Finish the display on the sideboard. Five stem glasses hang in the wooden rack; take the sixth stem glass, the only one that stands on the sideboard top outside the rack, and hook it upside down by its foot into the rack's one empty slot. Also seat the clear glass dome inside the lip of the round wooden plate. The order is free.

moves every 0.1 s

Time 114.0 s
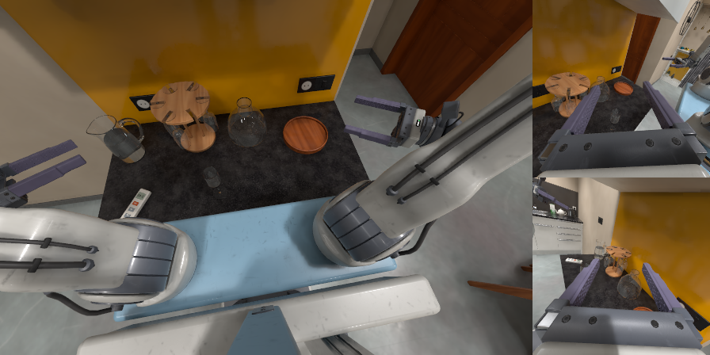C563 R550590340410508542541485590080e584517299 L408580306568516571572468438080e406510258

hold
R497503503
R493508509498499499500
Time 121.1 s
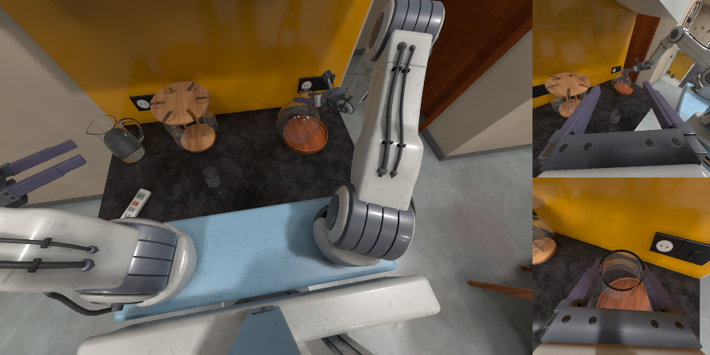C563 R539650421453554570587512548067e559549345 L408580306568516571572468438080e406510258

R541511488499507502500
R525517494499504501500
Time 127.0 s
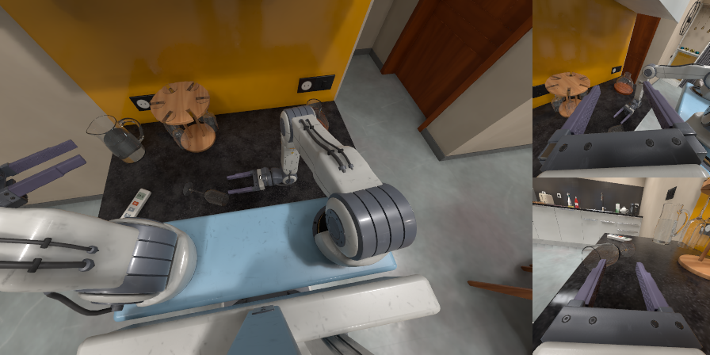C563 R459687336402509485485499599055e522608347 L408580306568516571572468438080e406510258

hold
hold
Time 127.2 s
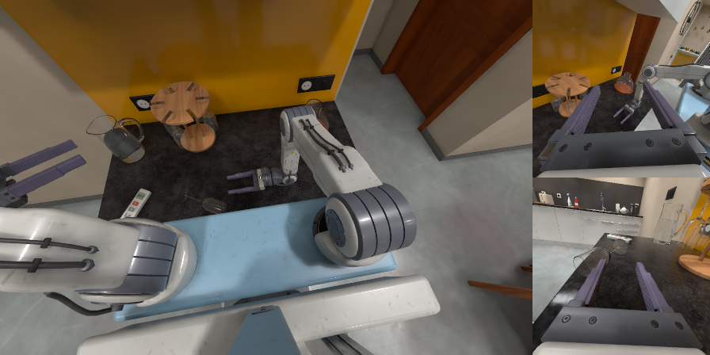C563 R459687336402509485485499599055e522608347 L408580306568516571572468438080e406510258

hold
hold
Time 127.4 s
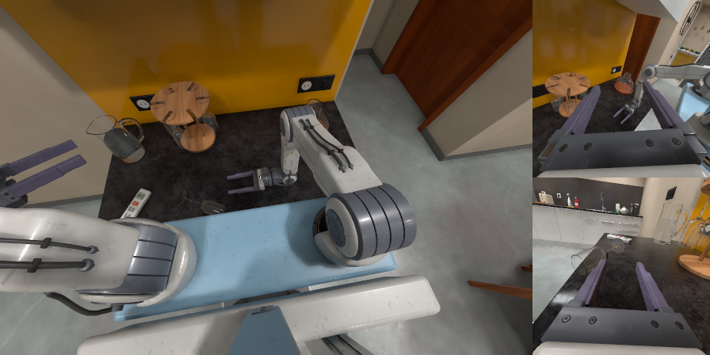C563 R459687336402509485485499599055e522608347 L408580306568516571572468438080e406510258

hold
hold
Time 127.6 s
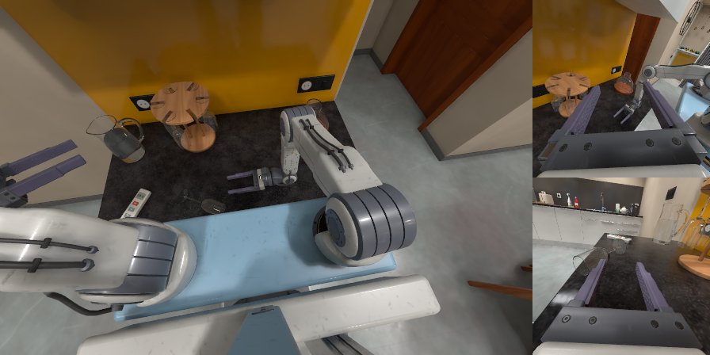C563 R459687336402509485485499599055e522608347 L408580306568516571572468438080e406510258

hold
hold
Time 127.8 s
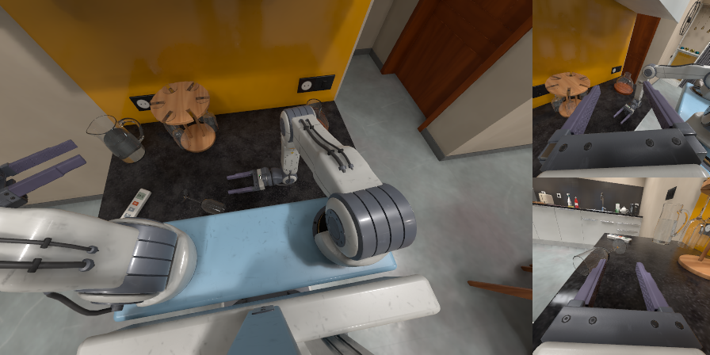C563 R459687336402509485485499599055e522608347 L408580306568516571572468438080e406510258

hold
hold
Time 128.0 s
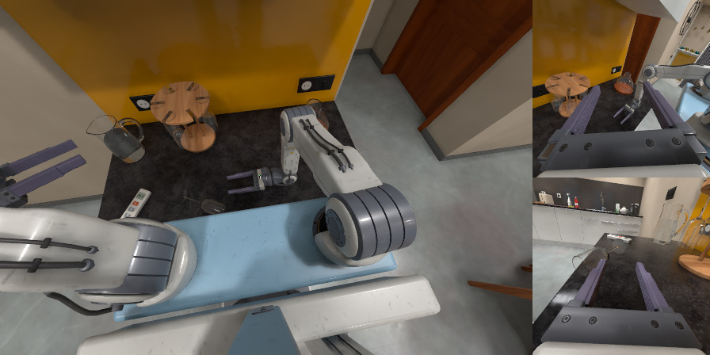C563 R459687336402509485485499599055e522608347 L408580306568516571572468438080e406510258

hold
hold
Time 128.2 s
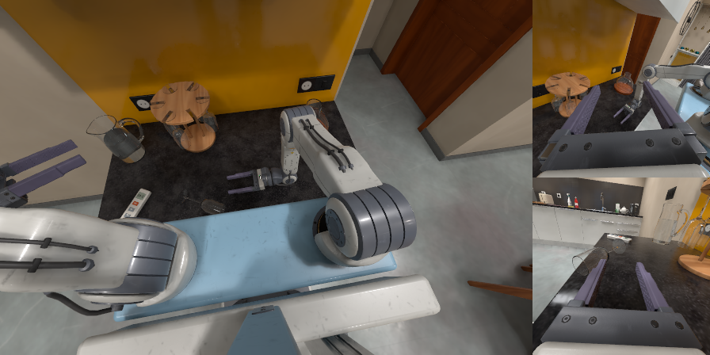C563 R459687336402509485485499599055e522608347 L408580306568516571572468438080e406510258

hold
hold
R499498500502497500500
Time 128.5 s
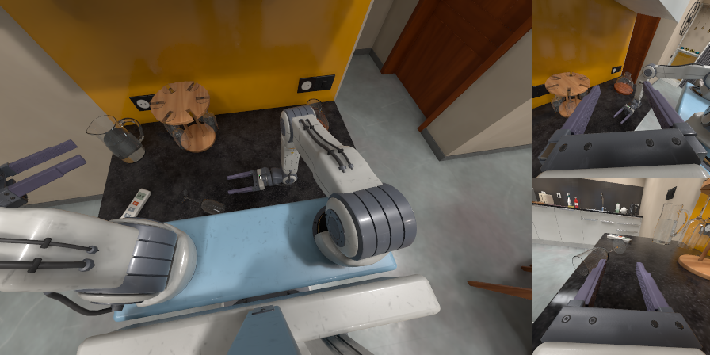C563 R459687336402509485485499599055e522608347 L408580306568516571572468438080e406510258

R498497501504495499500
R497494502508491498500
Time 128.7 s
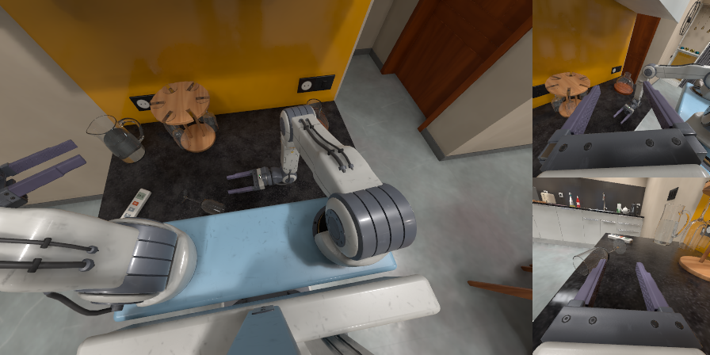C563 R459687336402509483482497598055e521607347 L408580306568516571572468438080e406510258

R495493502512488497500
R494492501514485497500
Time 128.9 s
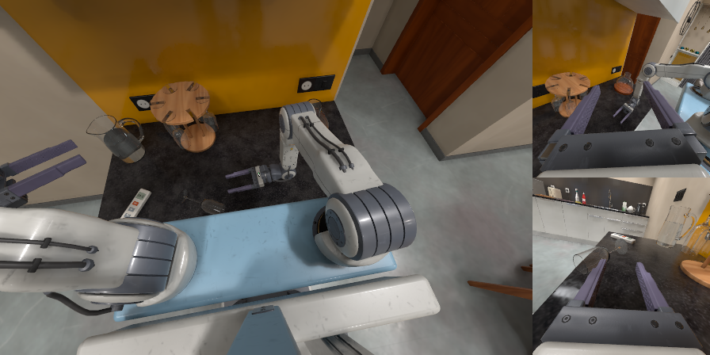C563 R458686336403512477476492597055e521605348 L408580306568516571572468438080e406510258

R493492500516483497500
R494493499516482496500
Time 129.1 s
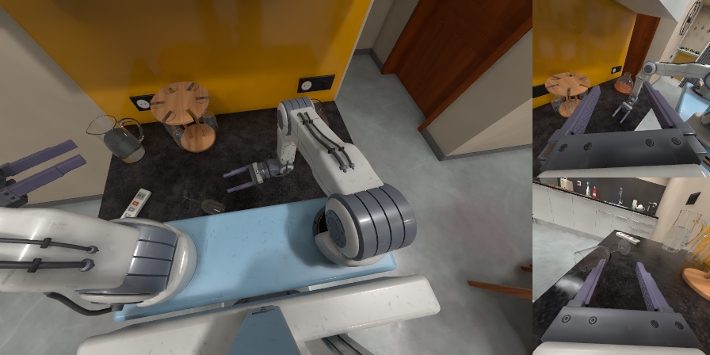C563 R457685336405515472470486594055e519601349 L408580306568516571572468438080e406510258

R494494498516481496500
R494495497516481496500
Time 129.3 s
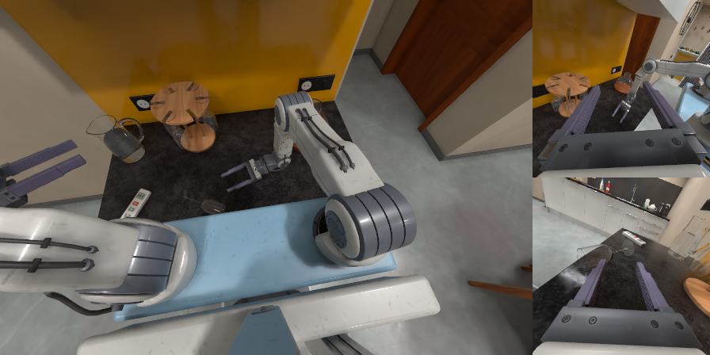C563 R456684336410521462457477587055e517597349 L408580306568516571572468438080e406510258

R494496496516481496500
R494496496516482496500
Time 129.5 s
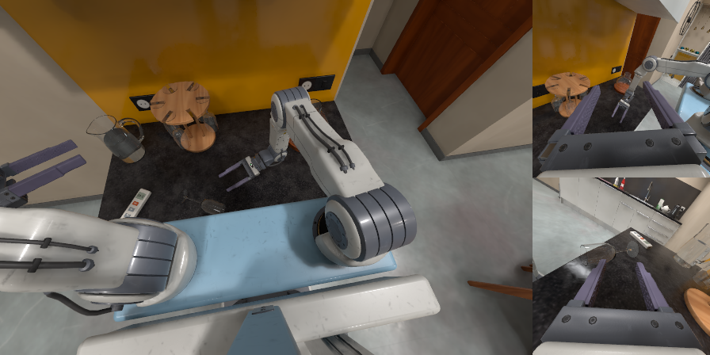C563 R455683335415527454447470580055e514594349 L408580306568516571572468438080e406510258

R494496495516482496500
R494497495516481496500
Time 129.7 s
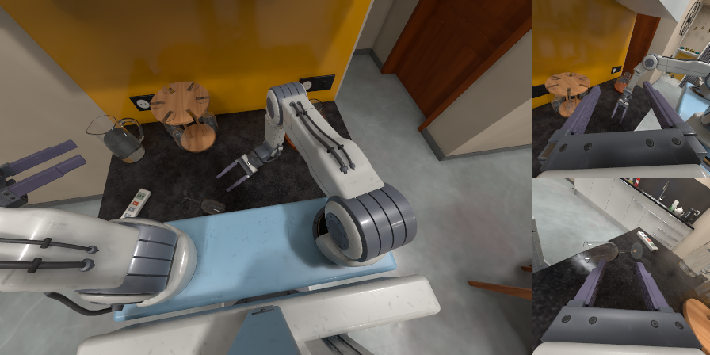C563 R454682335421534449439464571055e511590348 L408580306568516571572468438080e406510258

R494498495516481496500
R494498495516481496500
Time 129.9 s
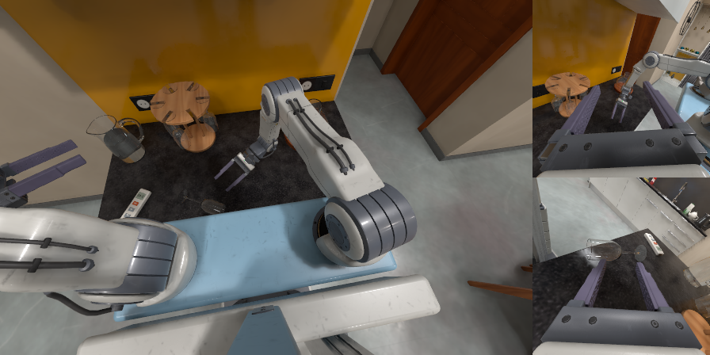C563 R453682334428540444431460560055e508587348 L408580306568516571572468438080e406510258

R494498495516481496500
R494498495516481497500
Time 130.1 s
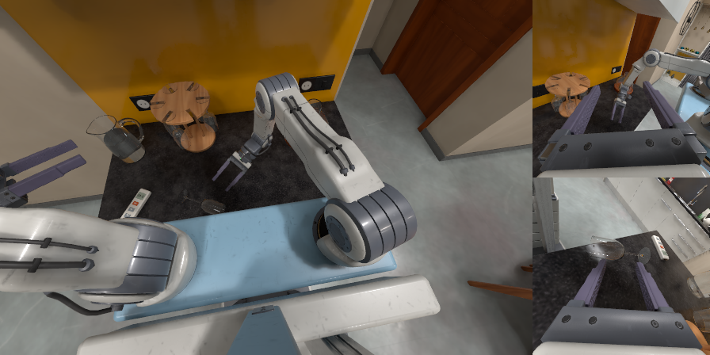C563 R452682333435547440424456548055e505583346 L408580306568516571572468438080e406510258

R494498496516481497500
R493499496516481497500
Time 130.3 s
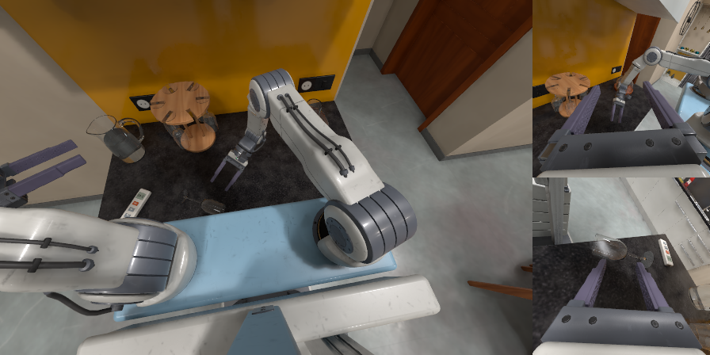C563 R451681332443554438419454535055e502580345 L408580306568516571572468438080e406510258

R493499496516481497500
R492499496516481497500
